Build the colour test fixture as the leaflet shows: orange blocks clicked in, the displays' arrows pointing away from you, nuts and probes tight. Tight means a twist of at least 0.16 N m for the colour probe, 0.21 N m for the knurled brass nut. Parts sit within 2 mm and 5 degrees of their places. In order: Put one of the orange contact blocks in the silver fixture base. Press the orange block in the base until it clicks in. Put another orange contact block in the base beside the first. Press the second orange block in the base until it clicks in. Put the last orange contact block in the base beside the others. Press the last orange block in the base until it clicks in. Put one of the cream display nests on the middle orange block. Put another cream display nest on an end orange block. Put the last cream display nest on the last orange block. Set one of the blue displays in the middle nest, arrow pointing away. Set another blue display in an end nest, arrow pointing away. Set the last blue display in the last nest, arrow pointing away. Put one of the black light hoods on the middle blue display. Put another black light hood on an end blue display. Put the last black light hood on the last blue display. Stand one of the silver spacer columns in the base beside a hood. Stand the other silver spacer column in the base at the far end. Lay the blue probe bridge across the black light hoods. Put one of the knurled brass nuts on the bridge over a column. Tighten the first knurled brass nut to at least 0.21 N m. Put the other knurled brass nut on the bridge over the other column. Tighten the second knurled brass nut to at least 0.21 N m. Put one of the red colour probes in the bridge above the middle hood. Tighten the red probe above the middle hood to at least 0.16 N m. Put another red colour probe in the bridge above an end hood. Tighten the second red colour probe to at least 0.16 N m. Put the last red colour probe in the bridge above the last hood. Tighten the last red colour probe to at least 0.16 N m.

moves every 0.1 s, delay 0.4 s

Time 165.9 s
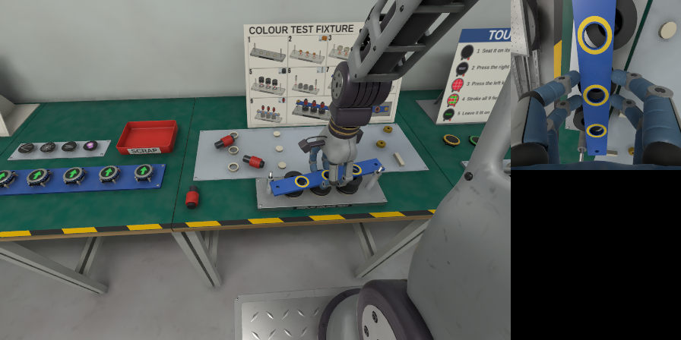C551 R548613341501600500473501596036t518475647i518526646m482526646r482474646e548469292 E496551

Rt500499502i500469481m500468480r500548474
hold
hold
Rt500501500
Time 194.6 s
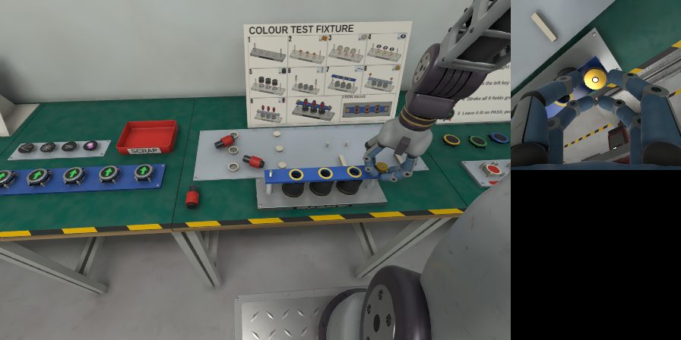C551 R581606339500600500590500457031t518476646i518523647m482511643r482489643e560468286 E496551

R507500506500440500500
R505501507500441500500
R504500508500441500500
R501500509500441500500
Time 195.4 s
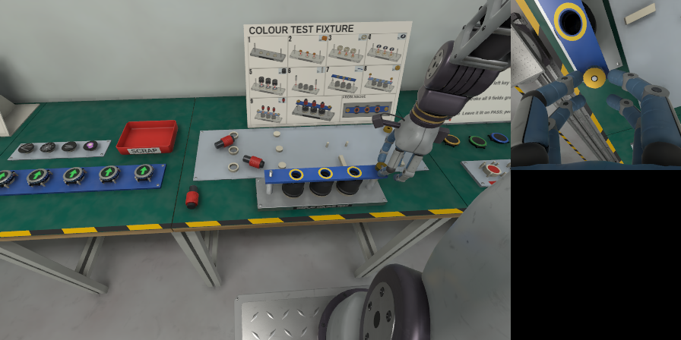C551 R587606342500600500522500597030t518477646i518523647m482522646r482478646e563469288 E496551

R492500505500441500500
R492500504500441500500
R491500502500441499500
R491500499500441499500
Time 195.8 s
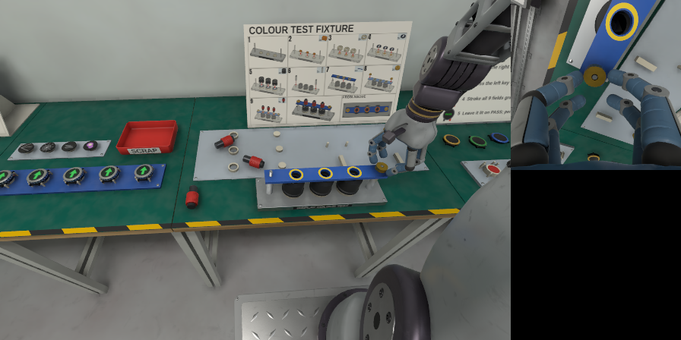C551 R586606346500600500429500571030t518477646i518523647m482522646r482477646e563470291 E496551

R491500497500441500500t500501500i500498499r500501500
R493500496500441500500t500505500i500494499m500496500r500504500
R493500495500445500500i500495500m500496501
R496500496500465500500t500504500i500501500r500504500
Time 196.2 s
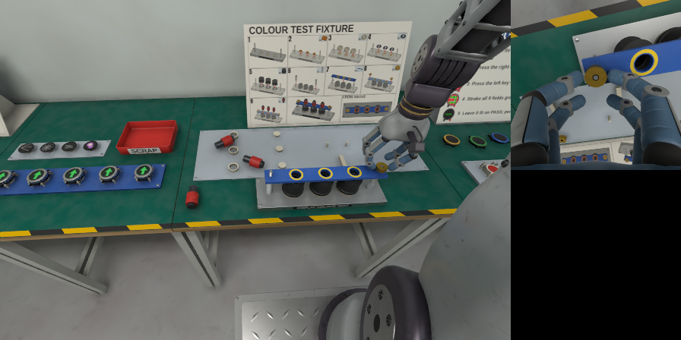C551 R583606348500600500400500501030t518477646i518523647m482522646r482477646e562470292 E496551

Rt500502499i500498499m500499500r500501500
Rt500505498i500492497m500495498r500505498
R500500500500500500500t500508497i500486496m500490496r500510497
Rt500509497i500486495m500489496r500511496
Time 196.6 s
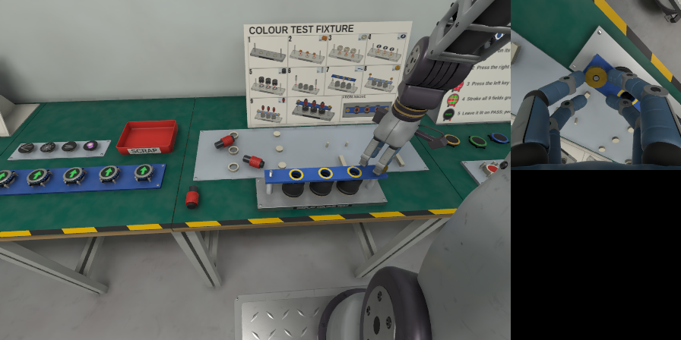C551 R579607346500600500435500424025t518480647i518521647m482520646r482480646e560469290 E496551

R500500501500504500500t500510497i500485496r500509497
R503500503500525500500
R506500505500547500500
R507500505500556500500r500501500
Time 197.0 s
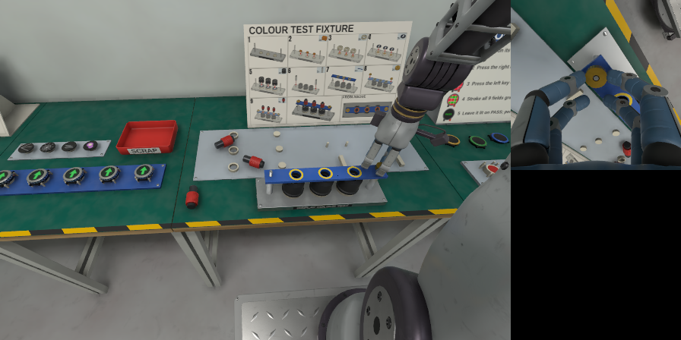C551 R579607346500600500444500417023t518481646i518520646m482515645r482485645e560469290 E496551

R508500503500558500500
R509500501500559500500
R509500500500559500500t501509497i500487496m500500501r500499501
R508500498500559500500t501508497i500488496m500501501r500498501
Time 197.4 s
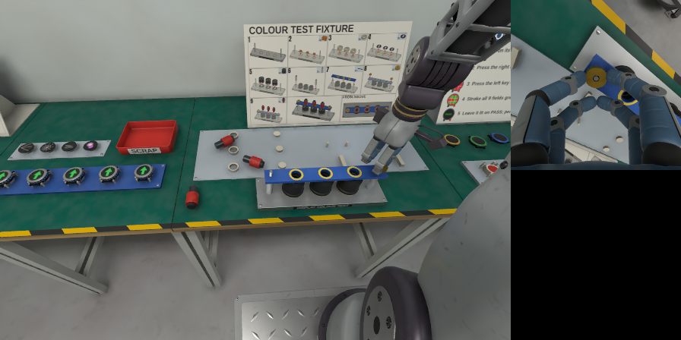C551 R580607347500600500418500443023t518482646i518520647m482508643r482493642e561469291 E496551

R507500496500558500500i500489496m500502500
R506500494501558500500t500508498i500490497m500502501r500497501
R505500493501559500500i500491497m500502500
R503500492500559501500t500510497i500489497m500499500r500500499
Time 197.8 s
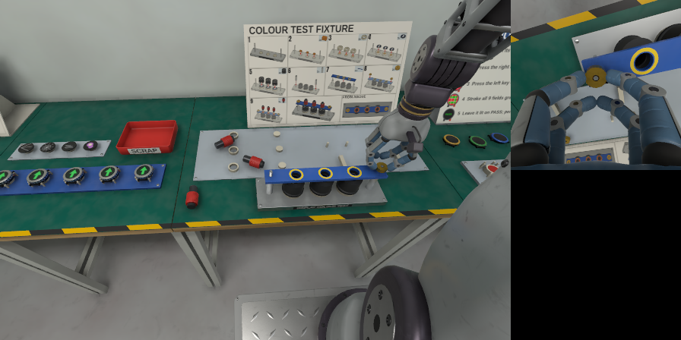C551 R584607347500600500404500527023t518481647i518520647m482508643r482493643e562470292 E496551

R501500492500559501500t500509496m500499499r500501499
R500500492500559500500t500509497i500491497m500500499
R498500492500559500500m500501500r500499501
R496500493500559500500t500510497i500489496m500499500r500501500
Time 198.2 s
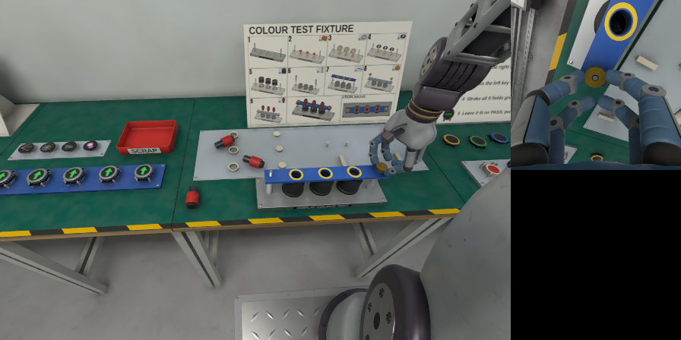C551 R587607345500600500459500591023t519480647i518519647m482510644r482490644e563470290 E496551

R494500494500558500500t500512496i500488496m500498500r500502500
R493500496500558500500m500497499r500503499
R492500497500559500500t500511496
R491500499500559500500i500489496m500501500r500500499
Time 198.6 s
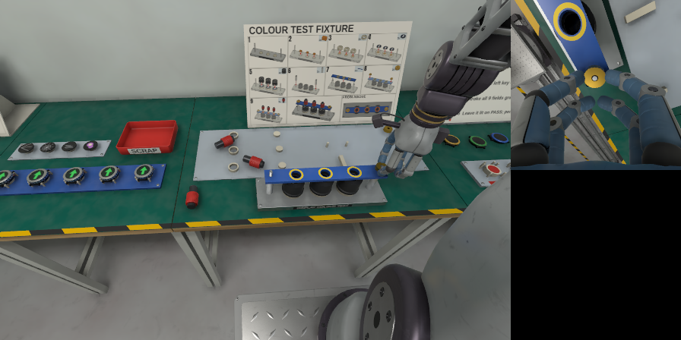C551 R587607341500600500555500584023t518480647i518519647m482510643r482491643e563469287 E496551

R491500501501559500500t500510496i500490496r500499500
R492500503501559500500t500509497m500502501r500498501
R492500505500559500500t501510497i500488496m500499500r500500501
R493500506500558500500i500487496r500501500
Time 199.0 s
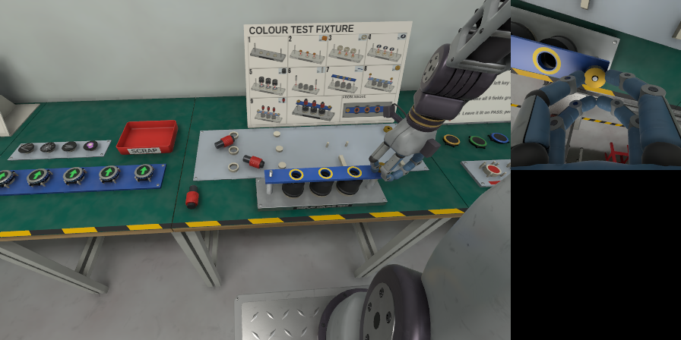C551 R584607339500600499598500522023t518480647i518519647m482508642r482493643e562468286 E496551

R495500508500558500500t501511496m500498499r500502499
R497500509500559500500t500510496r500501499
R498500509500556500500t500507498i500491497m500501500
R500500506500538500500t500502499i500496499m500501500
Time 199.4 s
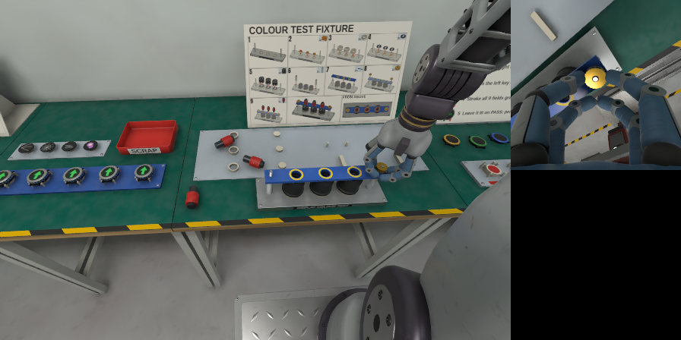C551 R580607340500600500579500438023t518481647i518519646m482509643r482491643e560468287 E496551

Rt500499501i500499500r500499501
R501500497501482500500t500499500i500500499
R501500493500455500500t500499500m500501501r500498501
R502500492500443500500t500498499i500501499m500502500r500498500
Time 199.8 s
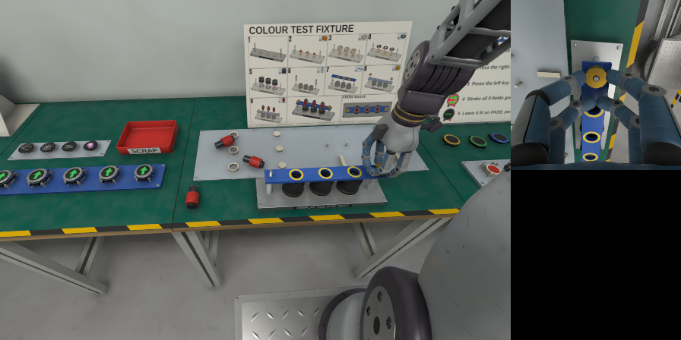C551 R578607343500600500497500400023t518481647i518520647m482508642r482493643e560469289 E496551

R504500492500441500500t500497500i500503500m500504501r500496500
R506500493500441500500t500496500i500504500m500504500r500496500
R507500495500440500500t500498500i500502500m500507501r500493501
R508500497500440500500i500499500m500508502r500491502
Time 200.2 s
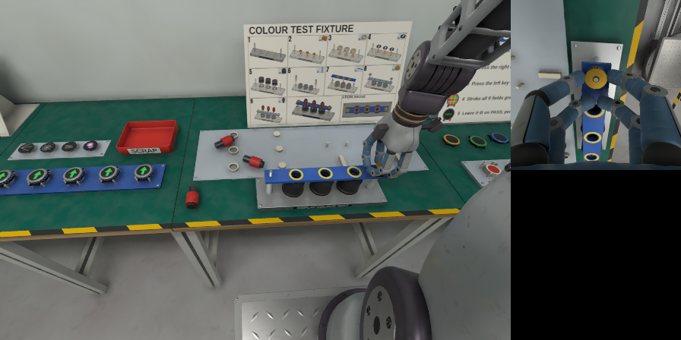C551 R579607342500600500523500403026t518480647i518522647m482509643r482492643e560468288 E496551

R509500498500441500500t500501500m500508503r500491502
R509500500500441499500m500506502r500493502
R509500502500441499500m500504501
R508500505500441500500m500503501r500498501
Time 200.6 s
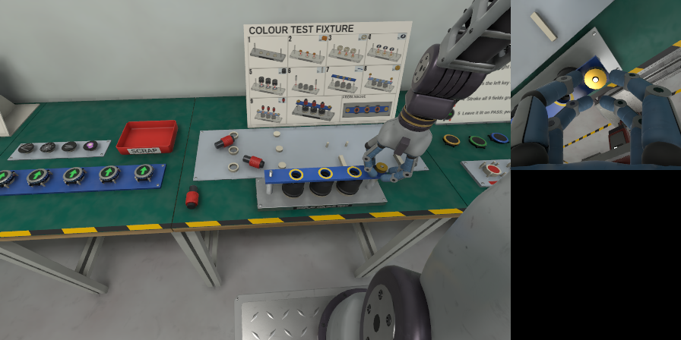C551 R581607339500600500595500468033t518476647i518525646m482514643r482486644e561468286 E496551

R507500506500440500500
R505500507500440500500
R503500508500441500500
R501500509500441500500
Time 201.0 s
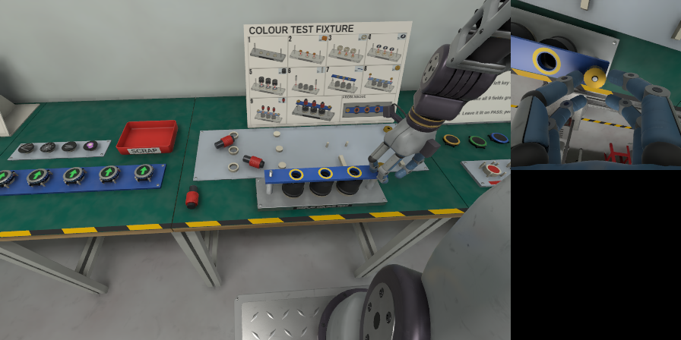C551 R585607339500600500585500553030t518477647i518523646m482521646r482478646e562468287 E496551

R500500509500441499500
R498500509500441499500
R495500508500441500500
R493500506500441500500
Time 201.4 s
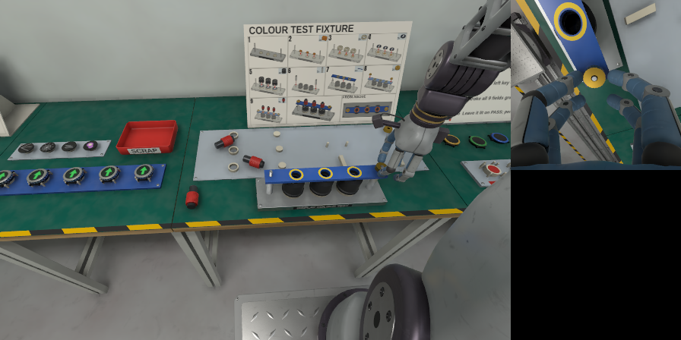C551 R587607343500600500511500599030t518477647i518523646m482523647r482477646e564469289 E496551

R493500505500440500500
R492500504500440500500
R491500502500441500500
R491500499500441499500
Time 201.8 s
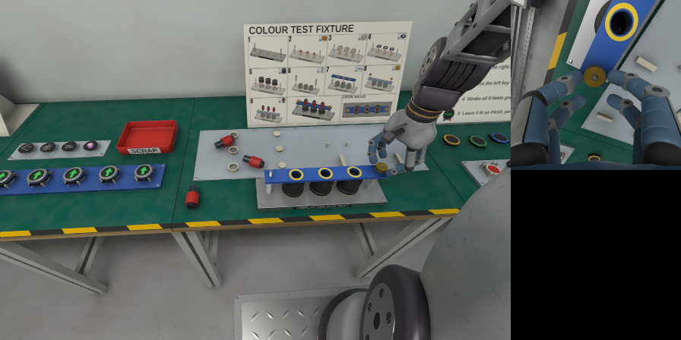C551 R586607346500600500438500579030t518477647i518523646m482523647r482477646e563470291 E496551

R492500498500441499500t500502500i500499500m500498500r500501500
R492500496500441500500t500506500i500496500m500495500r500504500
R493500494500445500500
R496500496500466500500i500495500m500496500r500505500
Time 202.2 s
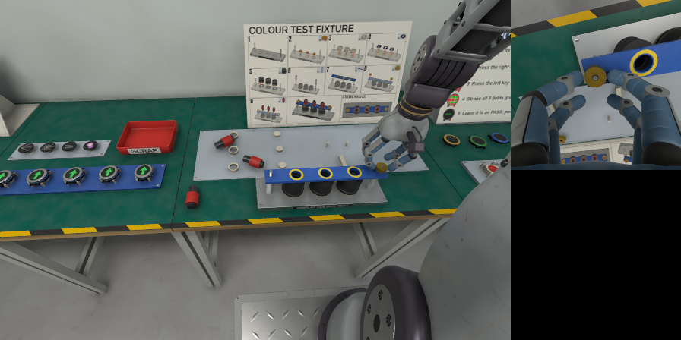C551 R583607348500600500400500501030t518477647i518523646m482523647r482477646e562470292 E496551

R499500499500488500500t500503498i500496499m500497499r500503499
Rt500507497i500491497m500493497r500507497
Rt500510496i500486495m500489495r500510496
R501500500500504500500
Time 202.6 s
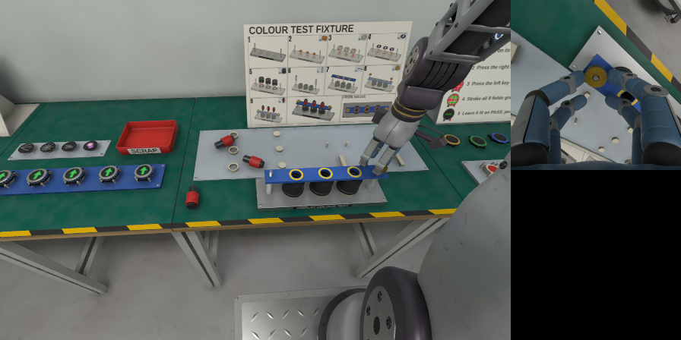C551 R579607346500600500440500420025t518480647i518521647m482519647r482481646e560469290 E496551

R503500503500524500500t500510497i500486495m500493498r500507498
R505500505500547500500r500503499
R507500504500557500500
R508500503500558501500
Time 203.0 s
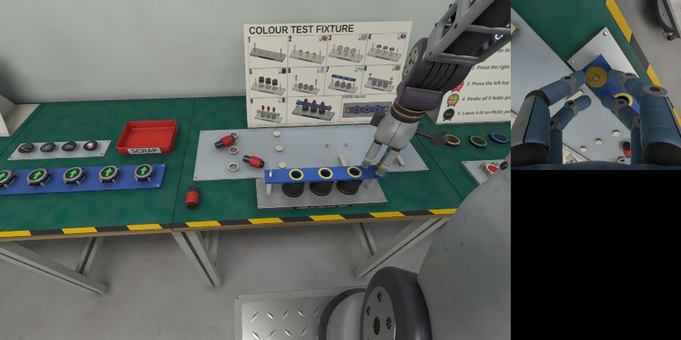C551 R579607346500600500443500418023t518481646i518520647m482513644r482487644e560469290 E496551

R509500501500558501500
R509500499500559500500i500487496m500500501
R508500498500559500500t500509497i500488496m500501500r500500501
R507500496500559500500m500501500r500499500
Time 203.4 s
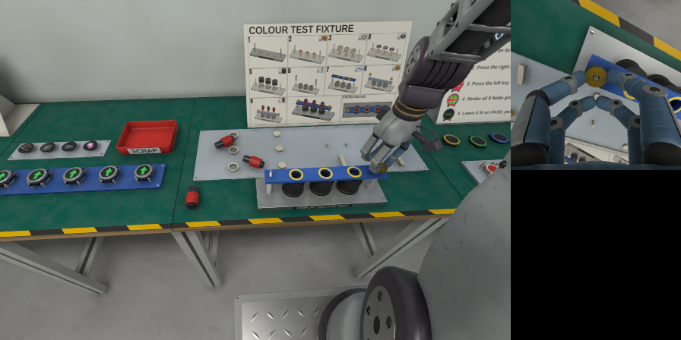C551 R581607347500600500408500462023t518481647i518520646m482507642r482492642e561470291 E496551

R506500494500559500500i500489497m500501500r500499501
R505500493500559500500t500509497i500490497m500501501r500498501
R503500492500558500500r500499501
R501500492500558500500
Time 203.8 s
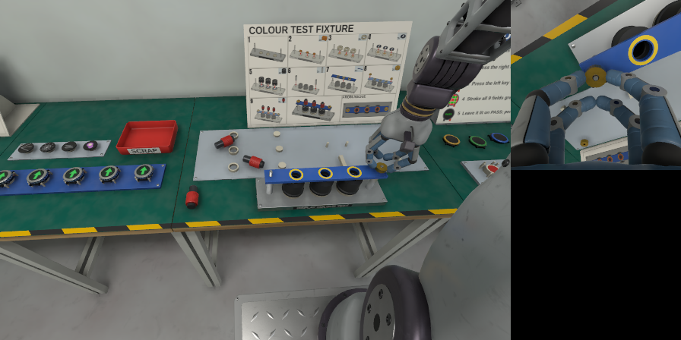C551 R585607347500600500412500547023t518481647i518520646m482507643r482492643e563470292 E496551

R499500492500559500500t501508497
R498500492500559500500i500491497m500501500r500499500
R496500493501559500500
R494500494501559500500
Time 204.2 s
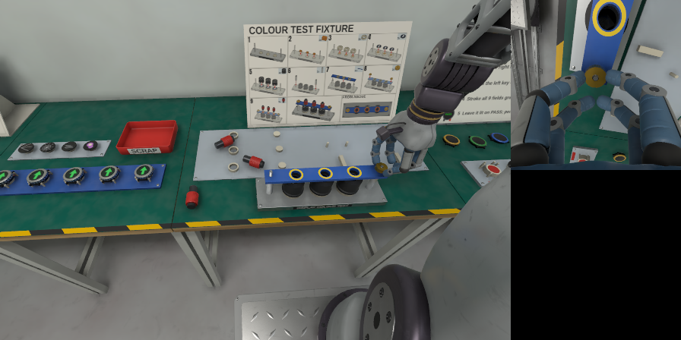C551 R587607344500600500480500598023t518481647i518520646m482508643r482491644e564470290 E496551

R493500496500559500500t500510497i500490497m500499499r500501499
R492500498500559500500t500511497i500488496m500497499r500503499
R491500500500559500500t500511496
R491500501501558500500i500487496r500503499
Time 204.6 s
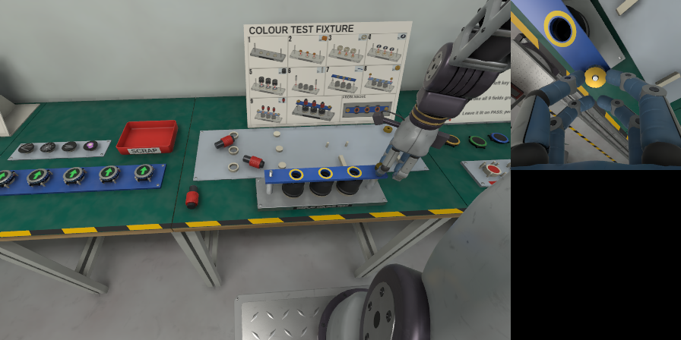C551 R586607340500600500571500570023t518481647i518519646m482509644r482490644e563468287 E496551

R492500503501558500500t500510496i500488496r500501500
R492500505500559500500t500509497i500490497m500501500r500499500
R493500507500559500500t500508497i500491497m500502501r500498501
R495500508500559500500r500498501
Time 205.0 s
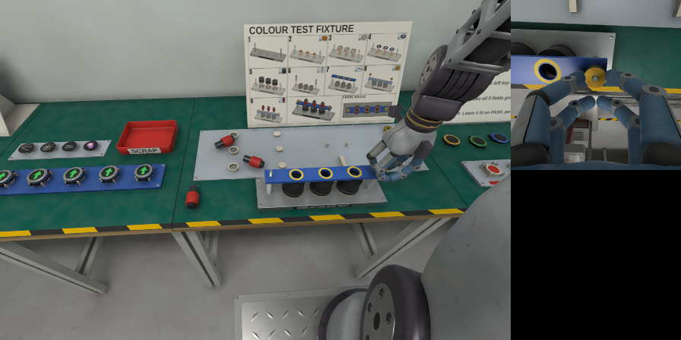C551 R583607338500600499600500500023t518481647i518519646m482507643r482492643e561468287 E496551

R497500509500559500500
R498500509500555500500t500507498i500492498
R499500506500538500500t500502499i500497499m500500499r500500499
Rt500499500i500499500
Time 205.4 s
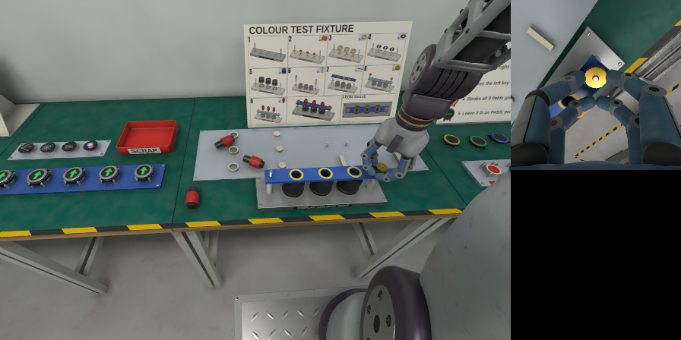C551 R579607340500600500564500423023t518481647i518520647m482508643r482491643e560468287 E496551

R501500497500482500500i500501500
R502500493500455500500t500499500m500501501r500499501
R503500492500443500500t500499500i500501500m500502501r500498501
R504500492500441500500t500497500i500503500m500504501r500496501
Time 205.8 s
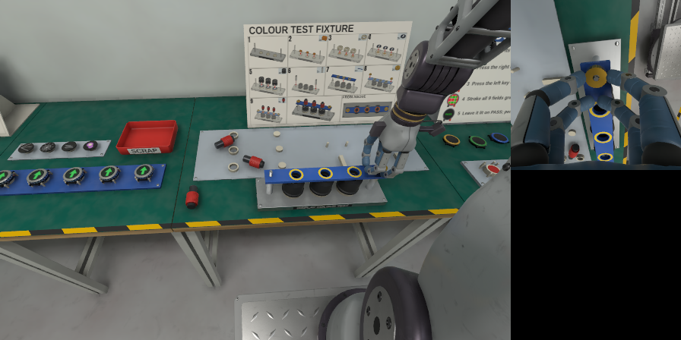C551 R578607343500600500493500400024t518481647i518520647m482509644r482490644e560469289 E496551

R506500493500440500500t500496500m500504500r500496500
R507500495500440500500t500498500i500502500m500507501r500494501
R508500497500441500500i500499500m500509502r500492502
R509500499500441500500m500508502r500492502
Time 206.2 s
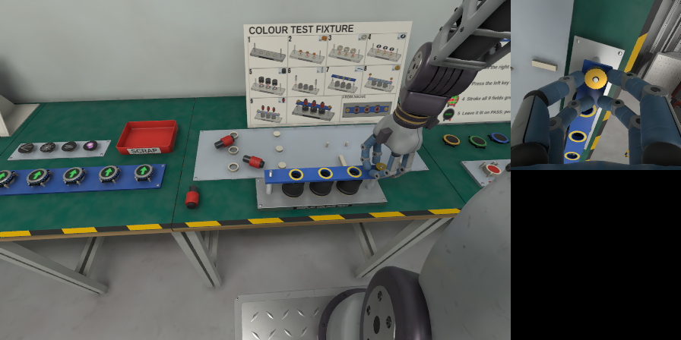C551 R579607341500600500544500410027t518479647i518522647m482509643r482490644e560468288 E496551

R509500501500441500500t501501500m500506502
R509500502500441500500m500504501r500496501
R508500504500440500500
R507500506500440500500
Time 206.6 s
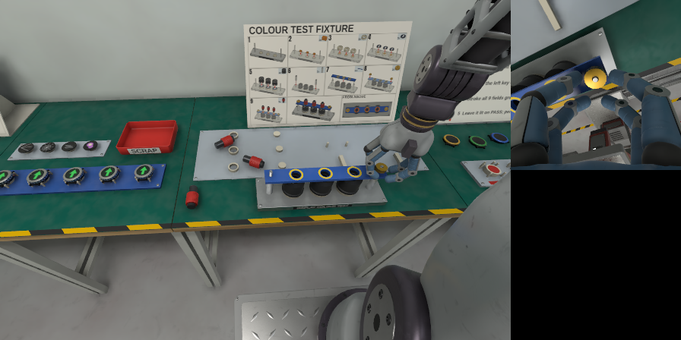C551 R582607339500600500599500489032t518476647i518524647m482517645r482482645e561468287 E496551

R505500507500441500500
R503500508500441500500
R501500509500441500500
R499500509500441500500
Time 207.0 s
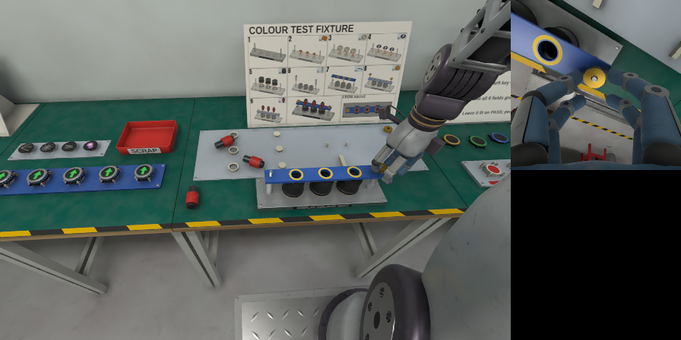C551 R586607340500600500570500571030t519477647i518523647m482522646r482478646e563469288 E496551

R498500509500441500500
R496500508500441500500
R494500506501440500500
R492500505501440500500
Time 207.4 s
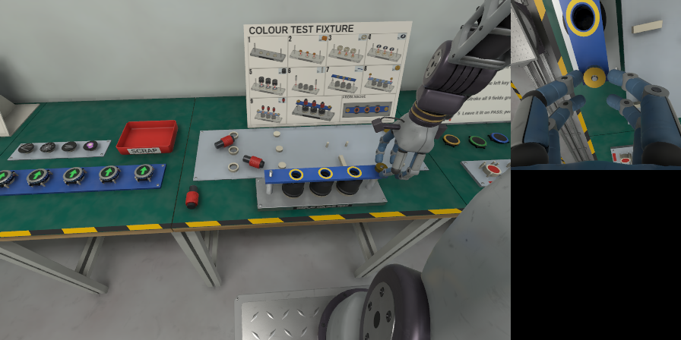C551 R587607344500600500489500599030t519477647i518523647m482523646r482477646e564470290 E496551

R492500504500441500500
R492500502500441500500
R491500499500441500500
R491500498500441499500t500502500i500497500m500499501r500501501
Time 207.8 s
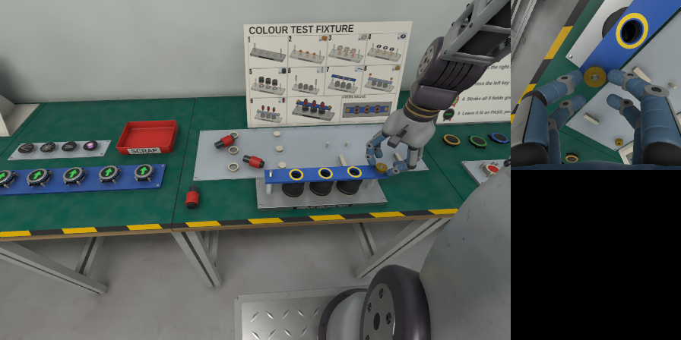C551 R586607346500600500422500563030t519477647i518523647m482523646r482477646e563470292 E496551

R492500496500441500500t500506500i500494500m500496501r500504501
R493500494500445500500m500495500r500505500
R496500496500465500500t500501499i500497499m500498499r500503499
Rt500504498i500492497m500494498r500506498
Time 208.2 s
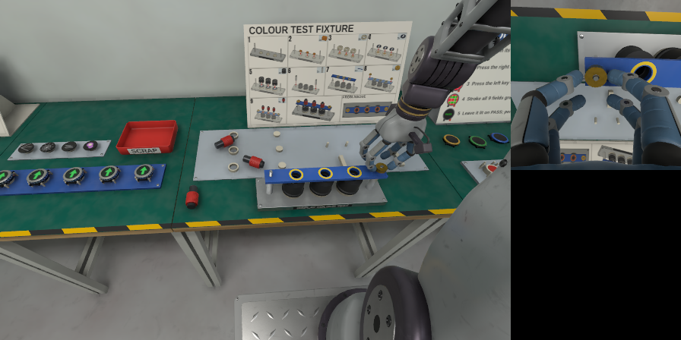C551 R582607347500600500402500479030t519477647i518523647m482523646r482477646e562470292 E496551

Rt500508497i500487495m500490496r500510496
Rt500509497i500485495m500489496r500511496
R501500501500504500500t500510497i500484495m500491497r500509497
R503500503500524500500
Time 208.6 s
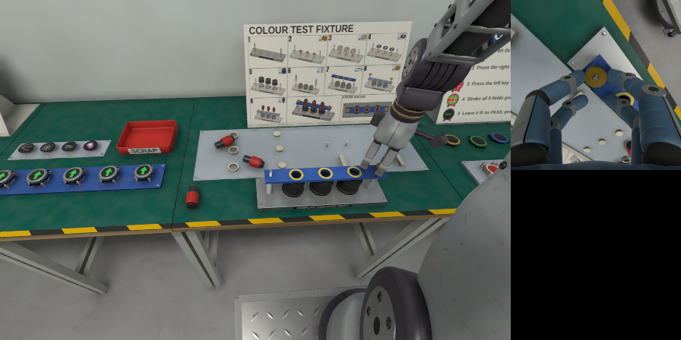C551 R579607346500600500442500418025t519480647i518521648m482519647r482481647e560469291 E496551

R506500505500546500500
R508500505500557500500
R508500503500559500500
R509500501500558500500
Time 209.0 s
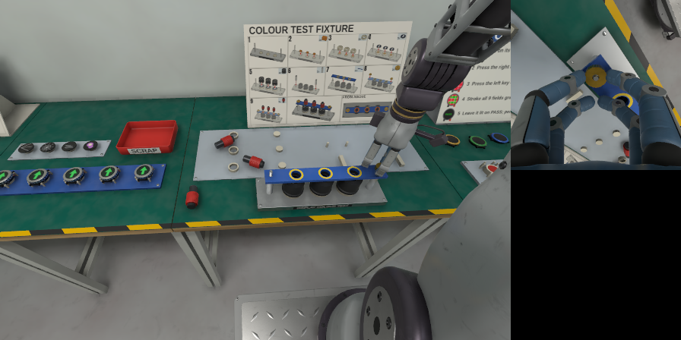C551 R579607346500600500438500422023t519481646i518520647m482508643r482492643e560470291 E496551

R509500500500558500500t500508497i500487495m500501500r500499500
R509500498500559500500
R508500496500559500500t500507498i500488496m500502501r500498501
R507500494500558500500t500509497m500500501r500500501
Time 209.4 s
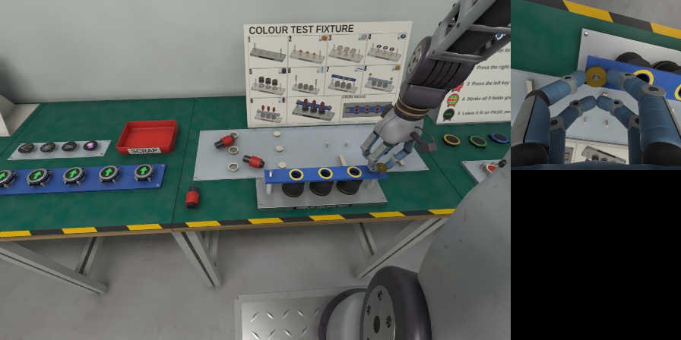C551 R582607347500600500401500483022t519481647i518519647m482507643r482493643e562470292 E496551

R505500493500558500500t500510497i500486495m500498500r500502500
R503500492500559500500r500502499
R502500492500559500500t500509497i500487496m500499499r500501499
R500500492500559500500t500508497i500490496m500502500r500498500
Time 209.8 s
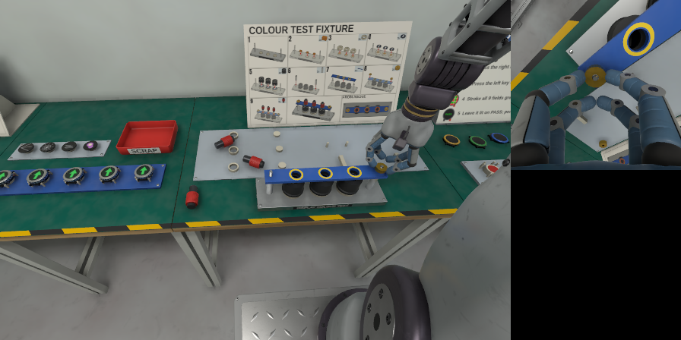C551 R586607346500600500424500565023t519481647i518519647m482508643r482492643e563470292 E496551

R498500492500559500500t500507498i500491497m500503501r500497501
R496500492500559500500
R494500493500558500500t500511496i500489496m500499499r500501499
R493500495500558500500t500512496i500487496m500497499r500503499
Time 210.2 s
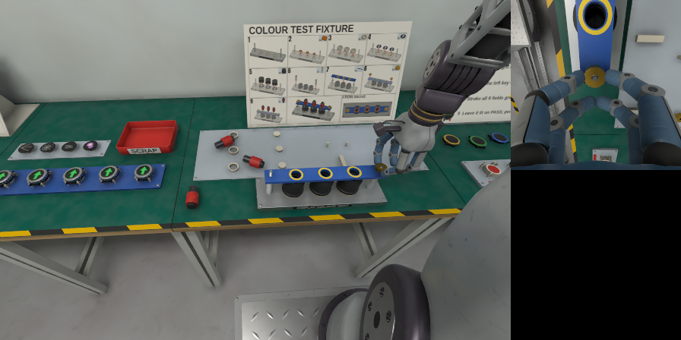C551 R587607343500600500502500600023t519480647i518518647m482507643r482493643e564470290 E496551

R492500497500559500500
R491500499500559500500t500511496i500487495m500498499
R491500501500559500500
R491500503500559500500t500510497i500488496
